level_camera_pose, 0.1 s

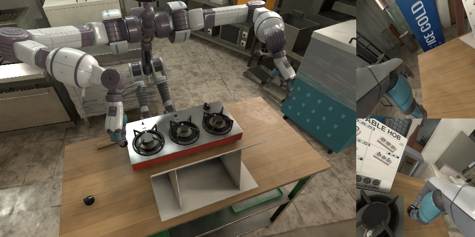R -253 673 562, 1 100 -6, -11 -6 -99, 0, tips 22 43 152, 24 71 154, 9 55 79. L 503 658 865, 0 100 0, -56 0 83, 68, tips 22 2 153, 21 -118 154, 9 -54 93. Base. Camera 817, -2 70 71, 100 2 0
R437668390501600494489494401000t500500500i500500500m500500500 L626664466500600500444500583068t500500500i500500500m500500500 B500500500

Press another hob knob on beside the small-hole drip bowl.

R447663400499600494470494405000t501508498i501493498 L626665466500600500445500583068
